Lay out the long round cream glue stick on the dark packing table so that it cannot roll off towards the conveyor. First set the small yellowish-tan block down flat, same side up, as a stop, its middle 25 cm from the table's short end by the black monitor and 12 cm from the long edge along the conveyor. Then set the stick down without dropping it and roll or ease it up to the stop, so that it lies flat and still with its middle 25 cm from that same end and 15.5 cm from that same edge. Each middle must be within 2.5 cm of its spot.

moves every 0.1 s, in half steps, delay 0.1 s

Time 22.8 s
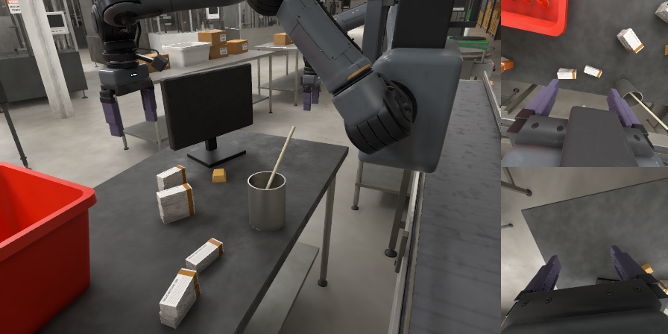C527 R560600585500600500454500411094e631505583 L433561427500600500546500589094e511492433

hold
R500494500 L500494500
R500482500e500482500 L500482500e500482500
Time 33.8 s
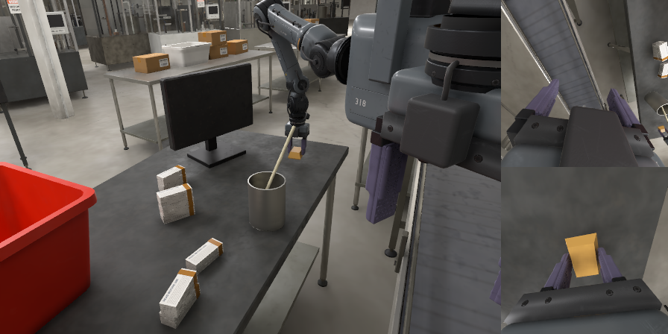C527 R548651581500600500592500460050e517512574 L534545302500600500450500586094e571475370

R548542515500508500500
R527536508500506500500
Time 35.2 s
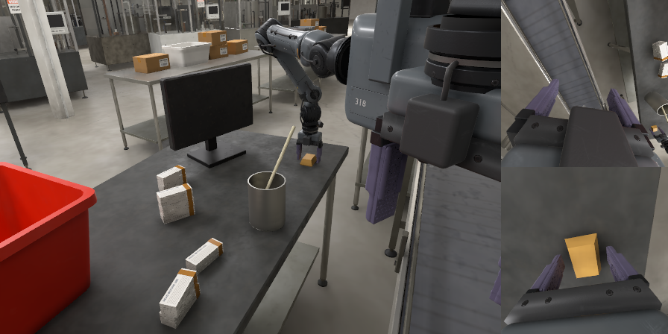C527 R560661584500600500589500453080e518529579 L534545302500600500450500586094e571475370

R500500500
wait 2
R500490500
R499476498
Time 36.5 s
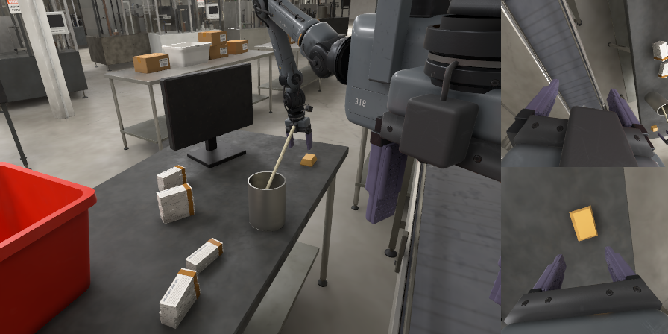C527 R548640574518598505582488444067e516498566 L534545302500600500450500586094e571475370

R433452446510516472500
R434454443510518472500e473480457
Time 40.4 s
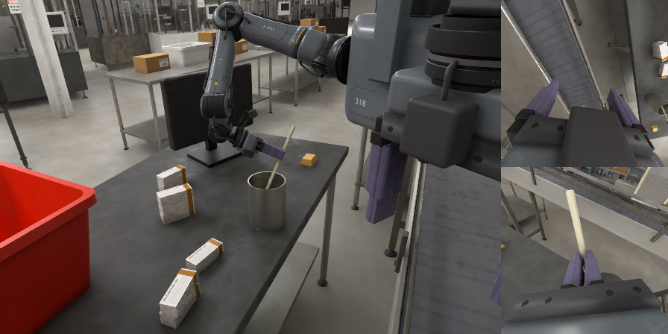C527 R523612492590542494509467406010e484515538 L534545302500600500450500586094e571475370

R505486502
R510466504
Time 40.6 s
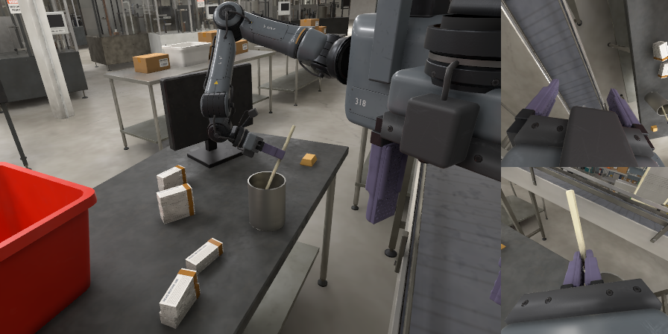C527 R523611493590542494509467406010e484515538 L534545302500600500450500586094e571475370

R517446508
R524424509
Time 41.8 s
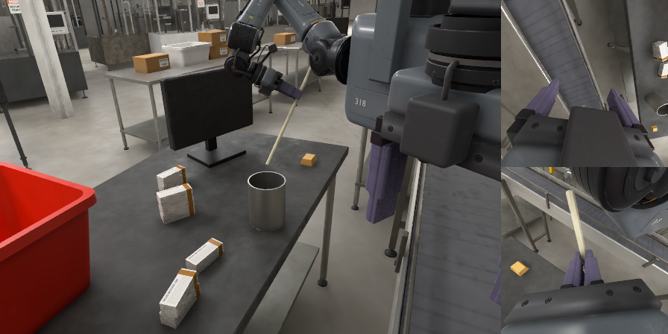C527 R537569511587550496516465408010e520488561 L534545302500600500450500586094e571475370

R492534608494484522500e542454476
R491538611495484524500
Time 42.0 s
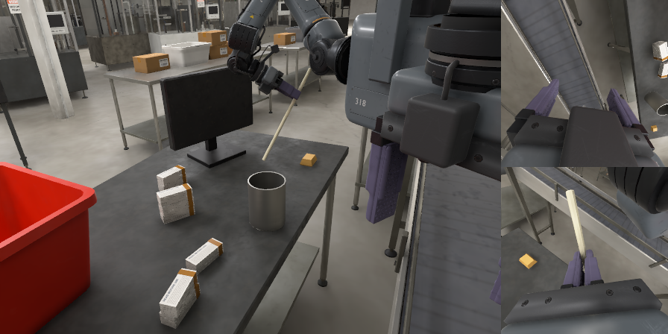C527 R537572522583556498523464410010e526480557 L534545302500600500450500586094e571475370

R491538611495484524500
R490538609494484522500
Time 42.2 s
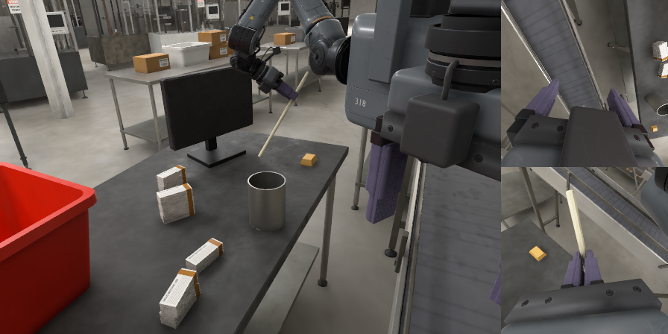C527 R536576534578563501531464412010e530477556 L534545302500600500450500586094e571475370

R492540608494484522500
R496546602495484524500
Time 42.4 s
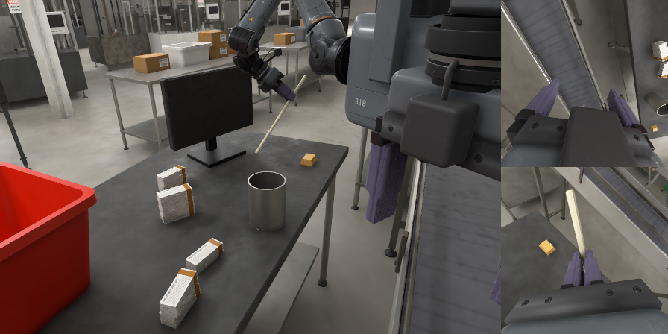C527 R535581546572569503538464415010e534476557 L534545302500600500450500586094e571475370

R501554595495482524500
R510564585494482527500e544516531
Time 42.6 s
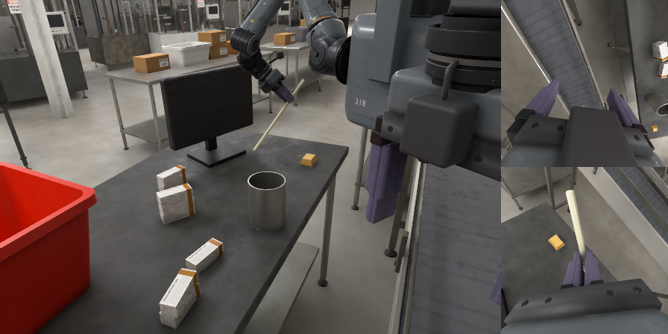C527 R535586556566575505546465418010e538476559 L534545302500600500450500586094e571475370

R519576575494484527500e556528546
R526584567494484527500e552532541
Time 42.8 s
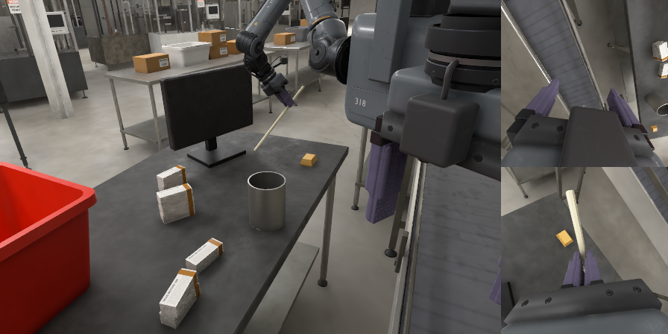C527 R537594565558581507554468422010e543478562 L534545302500600500450500587094e571475370

R529588564494482527500
R529586562494482527500
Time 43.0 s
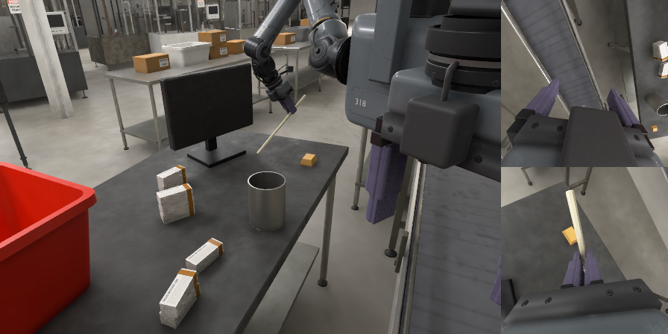C527 R540603572550586507561471427010e548481567 L534545302500600500450500586094e571475370

R529586562492484527500e528520521
R529586564492484527500
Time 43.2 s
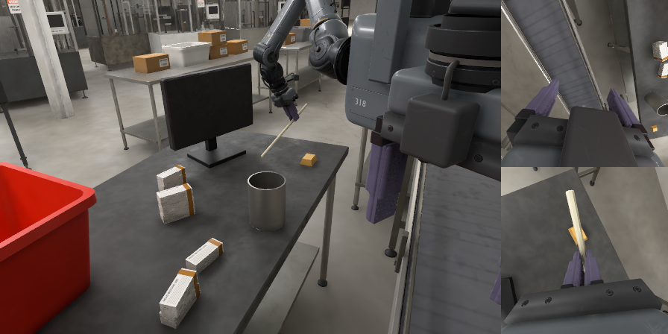C527 R544613578541591508568475432010e552484570 L534545302500600500450500586094e571475370

R531586563494484527500
R530586561494484527500
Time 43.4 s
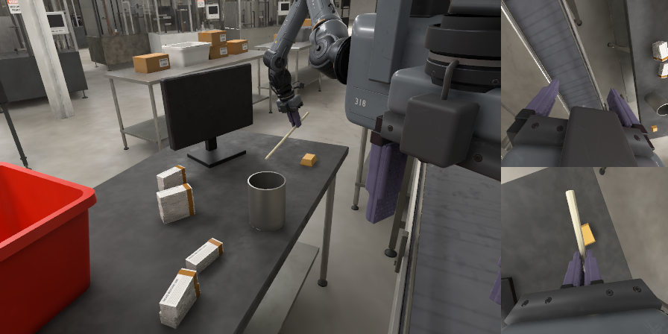C527 R547623585531595506575480437010e555487573 L534545302500600500450500586094e571475370

R530586561494484527500e510542528
R530584561494484527500e504548529
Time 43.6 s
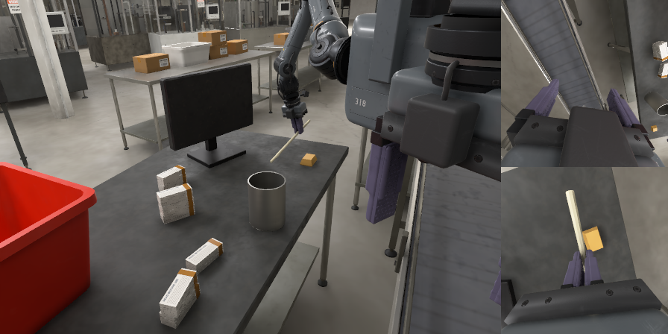C527 R551633591522597505580485442010e558492576 L534545302500600500450500587094e571475370

R530580559493484525500e520560533
R527578549494486522500
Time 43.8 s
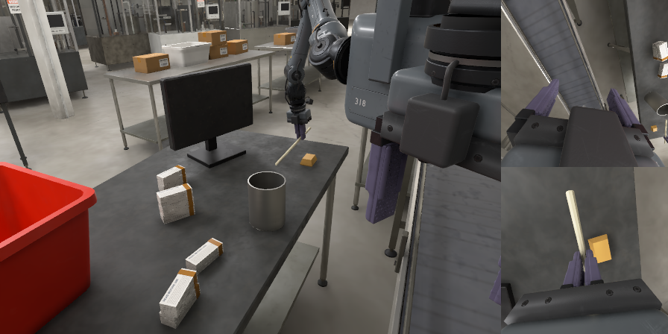C527 R554642598512599504584492447010e558498579 L534545302500600500450500586094e571475370

R521574539496488517500
R511564526498492510500
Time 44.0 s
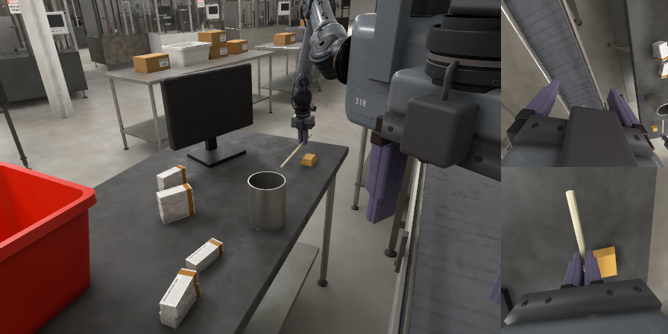C527 R557651603504600502587497452010e561505583 L534545302500600500450500587094e571475370

R506552515498496505500e526552515
R502534506e543538508
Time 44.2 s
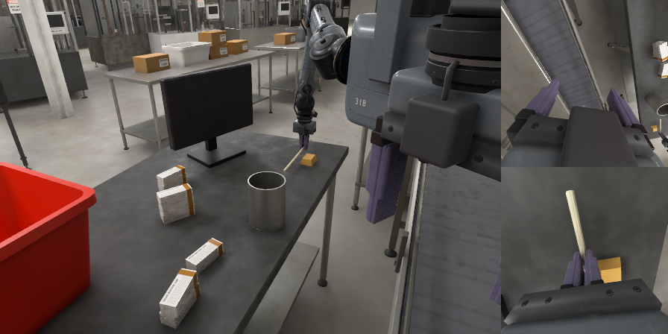C527 R558658605501600501589499454010e562513586 L534545302500600500450500586094e571475370

R503520501e540524502
R500508500e524512501
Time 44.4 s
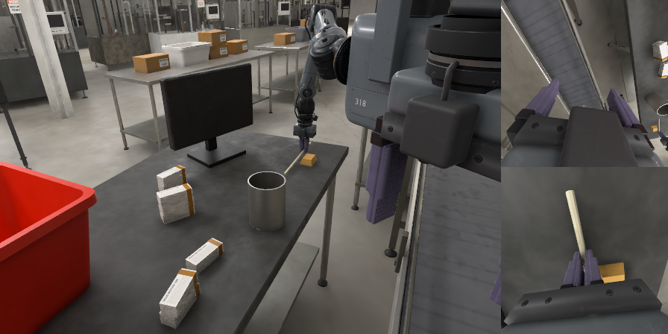C527 R558661606500600500589500454010e567517587 L534545302500600500450500586094e571475370

hold
hold
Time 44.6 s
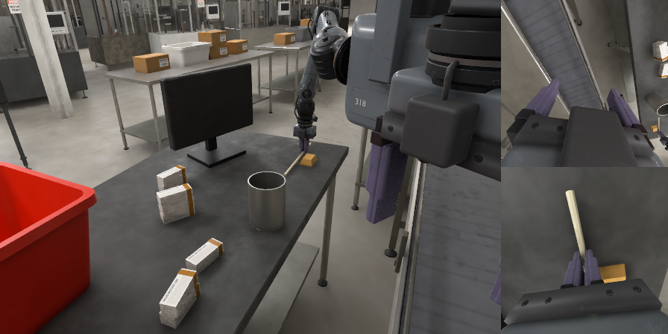C527 R558662606500600500589500454010e570519587 L534545302500600500450500586094e571475370

hold
R500502500
R500506500e515510500
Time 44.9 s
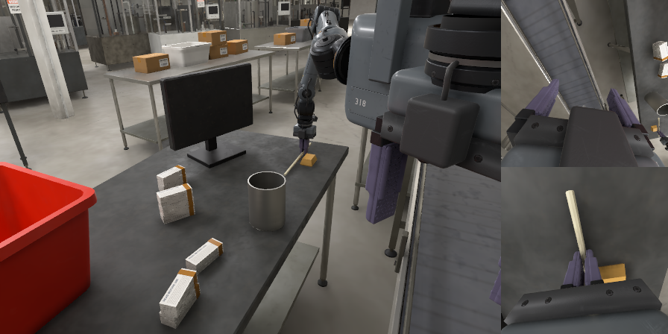C527 R558662606501600500589500454010e570519587 L534545302500600500450500586094e571475370

R500510500e526516500
R500512500e526518500
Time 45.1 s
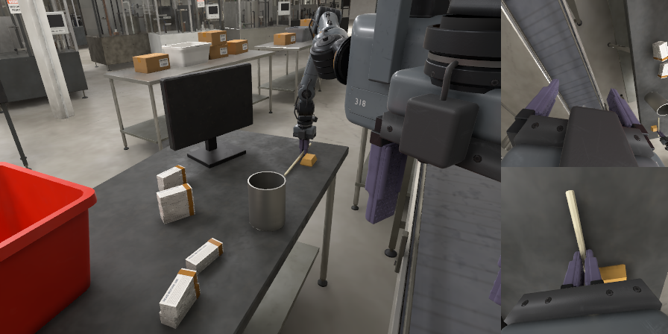C527 R558662606500600500589500454010e571520587 L534545302500600500450500587094e571475370

R500512500e522516500
R501512502e515514500
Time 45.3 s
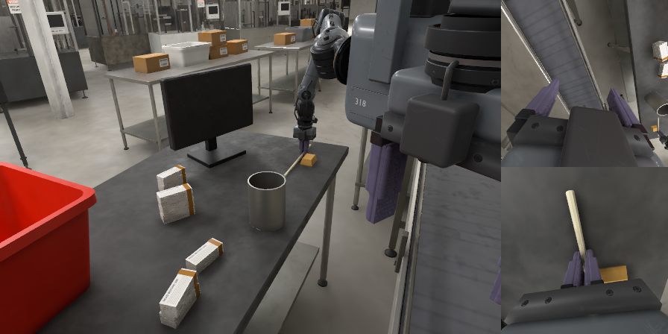C527 R558664605500600499589500454010e574522587 L534545302500600500450500587094e571475370

R500500500500500500500e500500500
R500498500502500499500
